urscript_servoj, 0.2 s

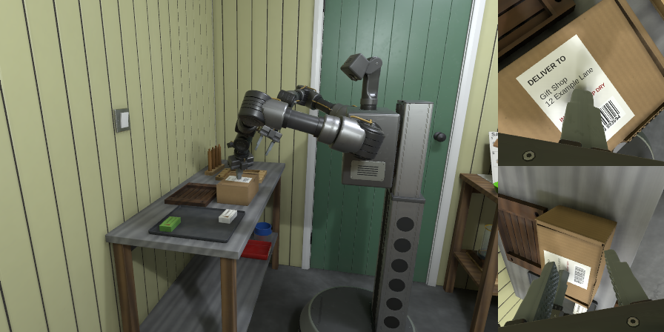R joints 113 37 -99 123 -66 -3 64, 526 -150 200, 38 29 -88, -82 -34 -47, 50. L joints 108 12 -118 93 -40 6 -51, 595 7 104, 23 -39 -89, -74 -67 10, 0. Torso joints 655. Base. Camera 148 1344 522, 28 -93 -25, -96 -28 0
servoj([1.9791, 0.6384, -1.7218, 2.1421, -1.1485, -0.0569, 1.1123]) # right
rq_move(139) # right
servoj([1.8888, 0.2129, -2.0641, 1.6310, -0.6971, 0.0982, -0.8933]) # left
rq_move(255) # left
set_torso([0.655])
set_base([0.000, 0.000, 0.0000])

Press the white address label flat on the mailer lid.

servoj([2.0017, 0.6405, -1.7393, 2.1176, -1.1540, -0.0114, 1.0880]) # right
servoj([1.8794, 0.2097, -2.0680, 1.6202, -0.6934, 0.1007, -0.8999]) # left
set_base([0.000, 0.000, 0.0003])
